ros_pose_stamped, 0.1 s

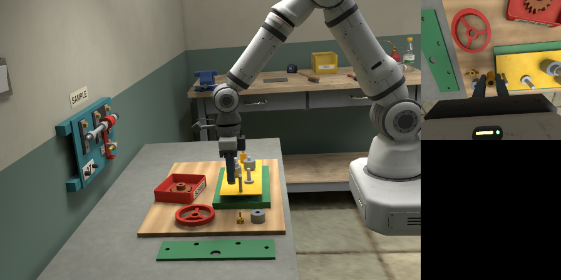R 518 73 127, 0 0 -100, 3 -100 0, 21. Base. Camera 389 1242 589, 15 -95 -29, -99 -13 -8
pose: {position: {x: 0.5178, y: 0.0734, z: 0.1270}, orientation: {x: -1.000, y: -0.013, z: -0.002, w: 0.001}}
gripper: {position: 0.0211}
base: {forward: 0.0000, left: 0.0000, turn_left: 0.000}

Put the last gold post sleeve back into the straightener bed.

pose: {position: {x: 0.5028, y: 0.0469, z: 0.1526}, orientation: {x: -1.000, y: -0.013, z: 0.000, w: 0.000}}
gripper: {position: 0.0000}
